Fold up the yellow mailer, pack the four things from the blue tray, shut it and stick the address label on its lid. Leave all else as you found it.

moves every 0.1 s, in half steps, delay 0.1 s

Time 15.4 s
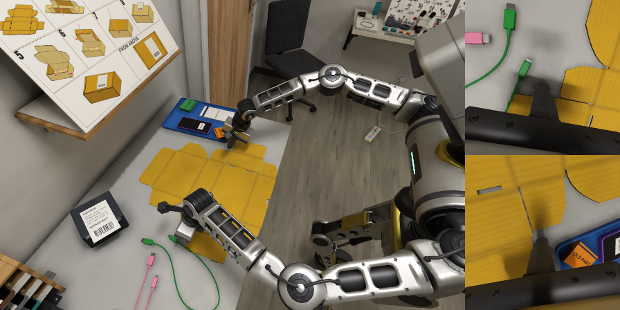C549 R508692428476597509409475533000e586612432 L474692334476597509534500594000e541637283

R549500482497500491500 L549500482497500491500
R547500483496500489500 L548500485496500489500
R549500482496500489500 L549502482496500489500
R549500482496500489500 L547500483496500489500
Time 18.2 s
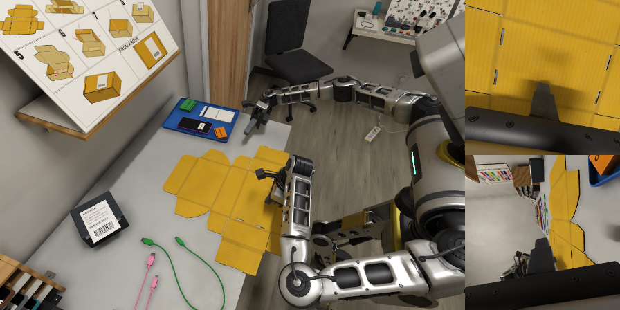C549 R521669425450514414495598519000e613635455 L539687361476597508534500594000e545646286

R500500500500500500540 L500500500500500500540
R500500500500500500540 L500500500500500500540
R500500500500500500540 L500500500500500500540
R500500500500500500540 L500500500500500500540
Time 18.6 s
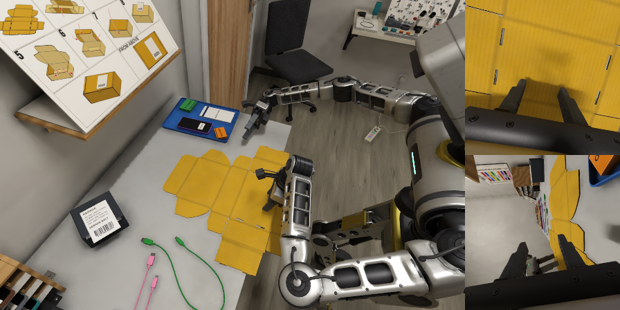C549 R521669425450514414495598519068e613635455 L539687361476597508534500594070e544646286

R500500500500498500530 L500500500500500500530
hold
R500500500500500500500
L500502500
L504510500
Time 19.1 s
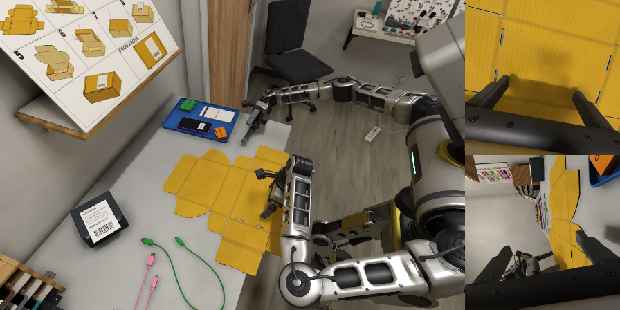C549 R521669425451514414495598519110e613635455 L539687361476597508534500594110e544646286

R499502498 L506520500
R499510492 L506522500e509518497
R500518483 L504520500
R499522479 L503516501
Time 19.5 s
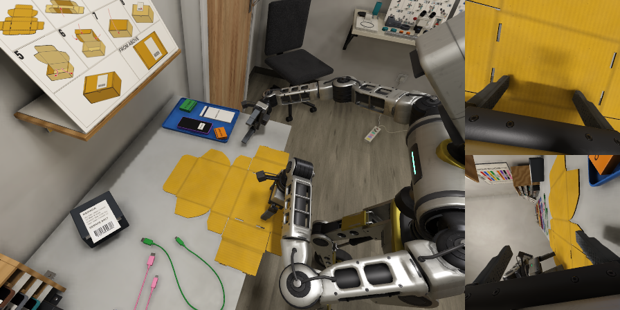C549 R521670424451514414495598519110e613636455 L540690361476597508534500594110e546648286

R499522481 L500514500
R499522481 L499514498500500500500
R496520478
R485512461500498500500
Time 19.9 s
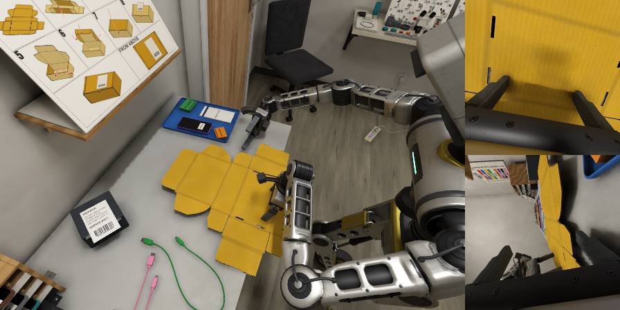C549 R521675420451514414495598519110e613638454 L540692361475597509534500594110e546649285

R473504444 L499508498
R469502435
R468500435
R468500435
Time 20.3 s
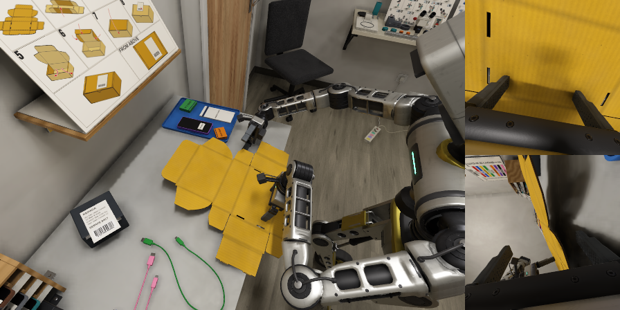C549 R516676408452514414494598519110e609640450 L540692361475596509534500594110e546649285

R472500440 L499506498501500502500
R482500464 L496490500503500509500
L492474501506500517500
L487472505507500519500
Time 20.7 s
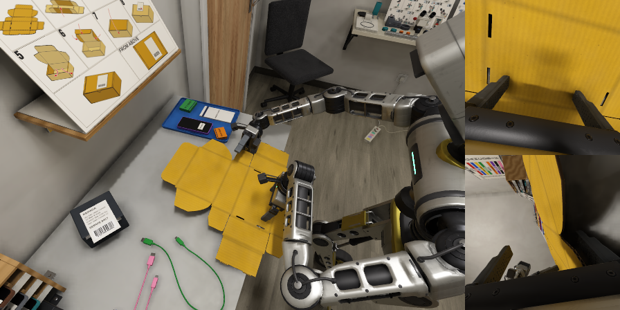C549 R511676397452514414494598519110e604642445 L540692361472596510534500594110e546649285

L479480508508500521500
R500500500 L462488514510500528500
L451494516513500536500
L452500515512500534500
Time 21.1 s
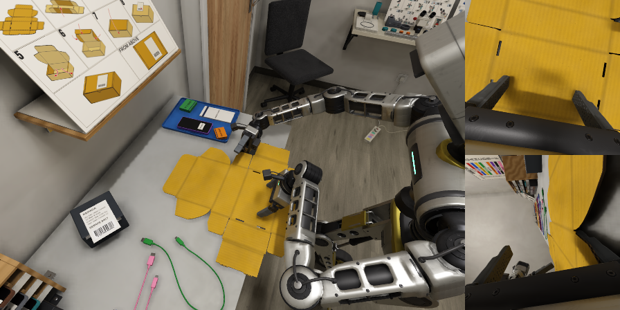C549 R510676397452514414494598519110e604641446 L535687363456588516534500594110e545647284

L462504514510500526500
L479516508507500519500
L492526503505500513500
L498534501503500509500
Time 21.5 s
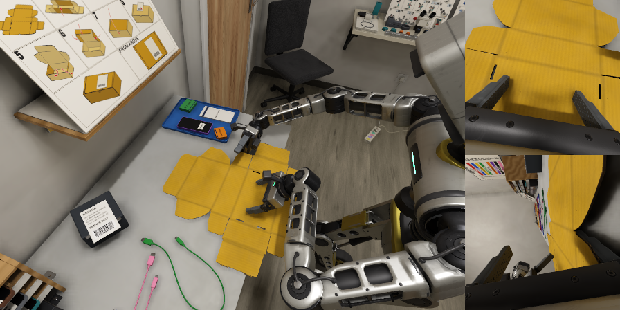C549 R511676397452514414494598519110e604641446 L527687366440577522534500594110e546648283

L500536500503500508500e493490505
L502534499e488480507
hold
hold
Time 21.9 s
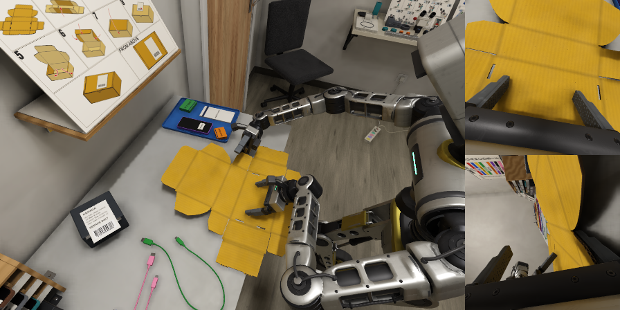C549 R511676397451514414494598519110e604642445 L526691366432569524533500594110e545646284

hold
R509496490513492517500 L502534495
R519492482528482535500e507482512
R526488478530478542500e506480515
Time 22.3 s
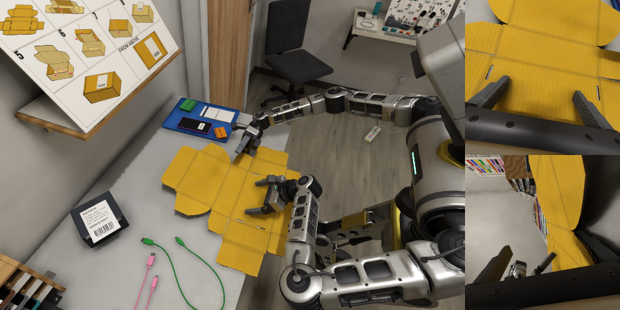C549 R512676396452515413488597523110e604642446 L526691367432569524534500594110e545646284

R528486479530478542500
R529488481530478542500
R532492482529478543500
R533496486529476543500
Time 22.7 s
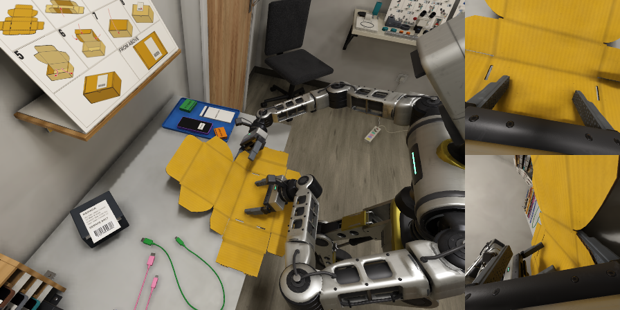C549 R518675392460523411455579541110e607638450 L526691367432569525534500594110e545646284

R534502488529474545500
R534506489529474545500
R536508493529474543500
R534512494529474543500
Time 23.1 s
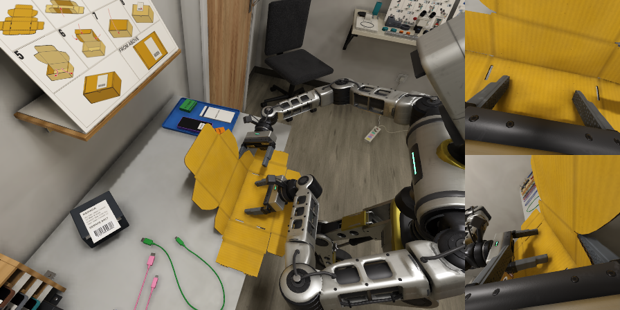C549 R526675390467531411426550545110e611637453 L526691367432569525534500594110e545646284

R535516496529476543500
R537520495526476542500
R538522494525478538500
R547522489519486523500e530490519
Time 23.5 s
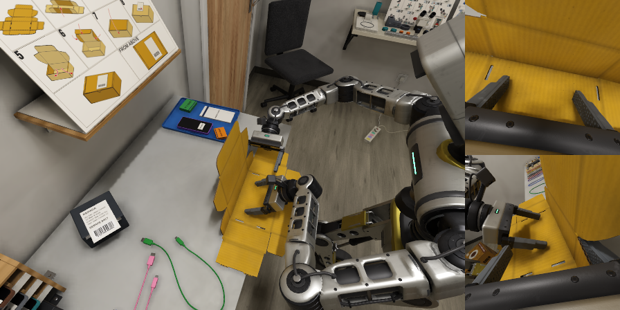C549 R533678390471540413408513537110e616636456 L526691367432569525534500594110e545646284

R551518488511494507500
R519512510
R480508539501498497500 L504534492496498489500
R466516559501500497500 L502536493490498472500
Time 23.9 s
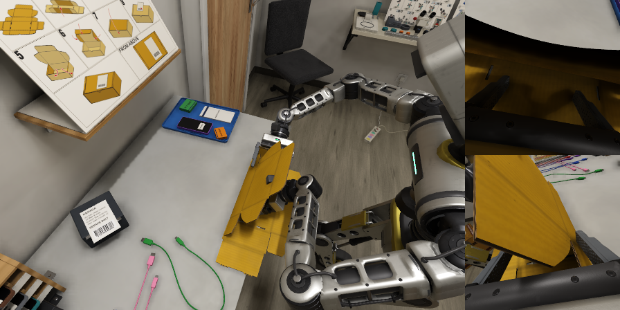C549 R541680389471545415405499532110e621635459 L526691367432569525534500594110e545646284

R475524565501502497500 L500538496483500455500
R489524557499506498500 L500538496481500447500
R503516542500510500500 L500538496480500446500
R518502519500508500500 L500536496481500447500
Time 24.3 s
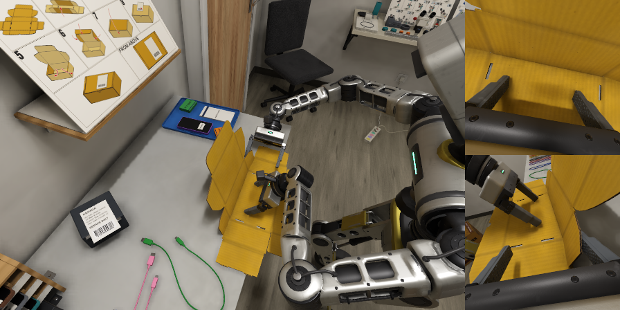C549 R536683401471546416405500533110e620636458 L526691367446582519533500594110e543642286

R526488497 L500534496481500449500
R528482477 L502532495482500451500
R523478464 L502528495483500455500
R508478452 L502526495490500472500
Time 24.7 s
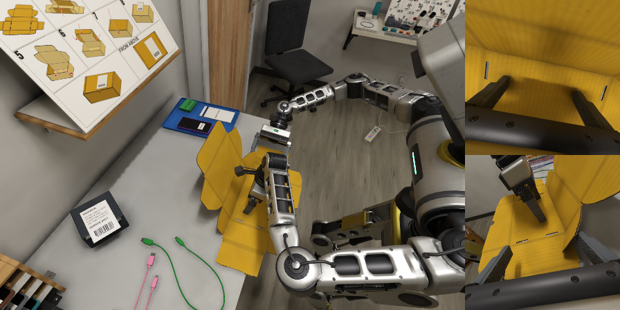C549 R541682402467545417407500537110e626635462 L526692367484599506533500594110e541639292

R493480445e482490496
R477492443e464494488
R463504445 L502524495499500498500
R452518452
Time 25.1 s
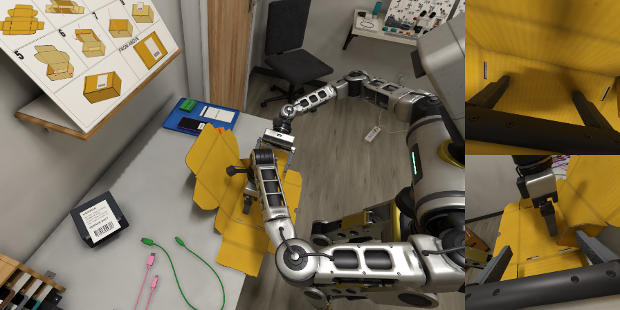C549 R541678391467545417407499537110e623633461 L526692367495600502534500594110e541638295

R453524466
R489512506
R534494545498500501500
R554488559496502501500
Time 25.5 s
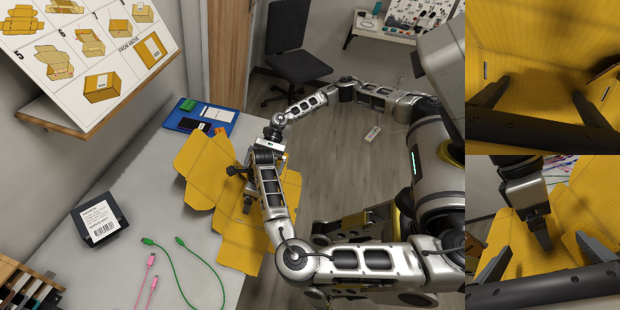C549 R534681385467545417407500536110e616636457 L526692367496600502534500594110e541638295

R557488551496504501500
R567490543494506502500
R572494539494506500500
R545498524496504500500
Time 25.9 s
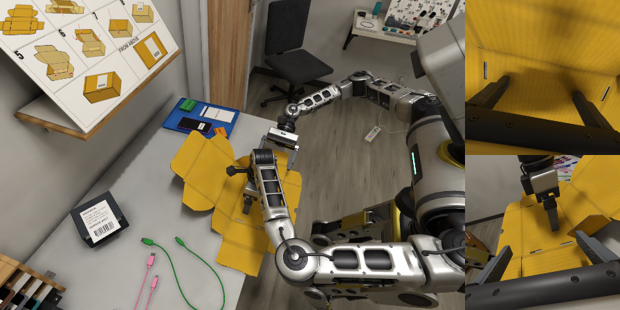C549 R548678396464542417408499539110e633634464 L526692367496600502534500594110e541638295

hold
R497502499
R498502501500500500500
hold
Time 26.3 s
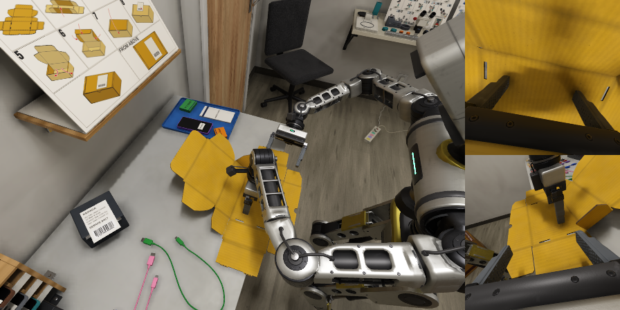C549 R554678399462541417409500541110e639633466 L526692367496600502534500594110e541638295

R502502495500502500460
R532514467496510501460
R564528438492520503460e555506503
R579534426491524505460e559514499
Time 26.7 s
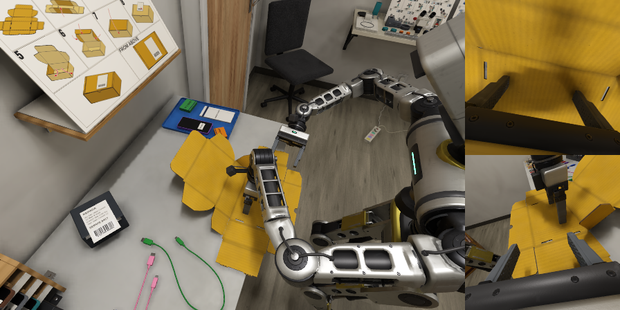C549 R557679396459540418410500544070e642633466 L526692367496600502534500594110e541638295

R579532426491522505460
R570530436493520505470
R553532448494516502500
R532544465496510501500
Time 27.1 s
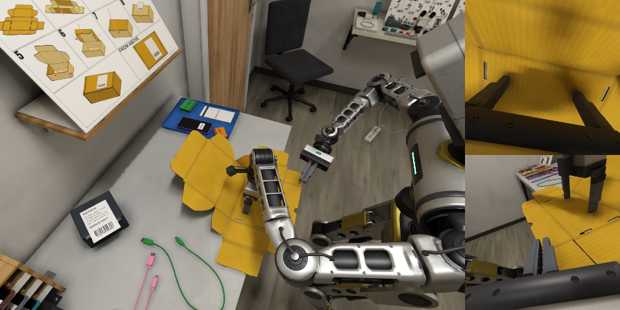C549 R574686381444533424419499559000e655638465 L526692367496600502534500594110e541638295

R511556479
R498558490
R490550495
R474528505
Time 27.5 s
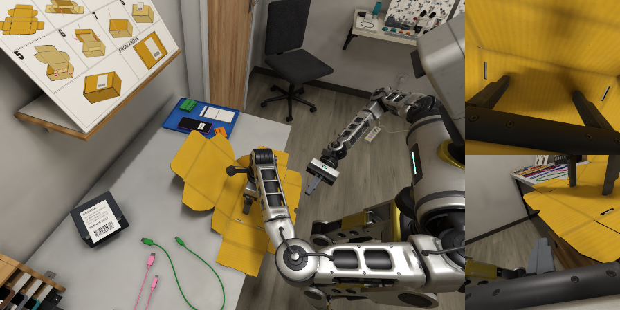C549 R578697375440531426422499563000e660650459 L526692367496600502534500594110e541638295

R458504513
R456482514
R462468512501498497500
R474466505507492495500
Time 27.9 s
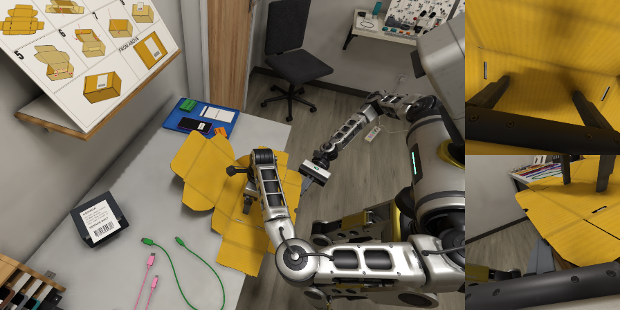C549 R571698377441531426422500562000e655651459 L526692367496600502534500594110e541638295

R485466499510486492500
R490464495512486491500
R488466492514484491500
R486470490516482490500
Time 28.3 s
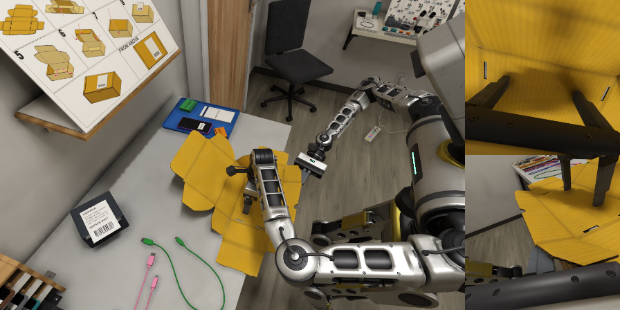C549 R568691378448539424417500556000e643638464 L526692367496600502534500594110e541638295

R481472490518482491500e425420500
R481472488520482491500e431426491
R478470487522480490500
R460468485531478486500e406400464
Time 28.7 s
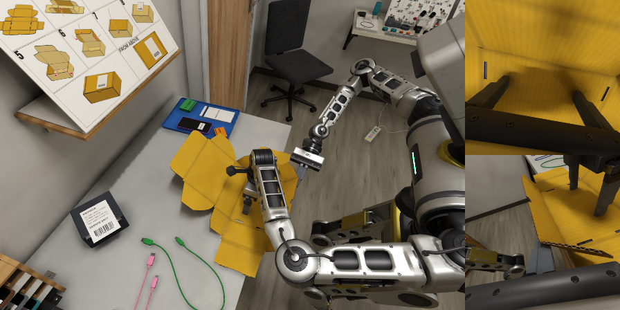C549 R565686377461553424411500546000e629622465 L526692366496600502536500593110e541638295

R441468485539478485500
R430476494534486489500
R425486500521494494500
R415502508511498500500
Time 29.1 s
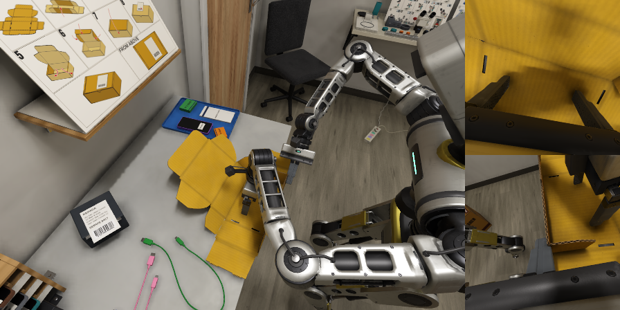C549 R557682377479574436406502533000e611603456 L524691366495600502535500594109e541637294

R422510509503500508500
R478492504487500511500 L520530501
R534474500475500513500
R562478507473500512500
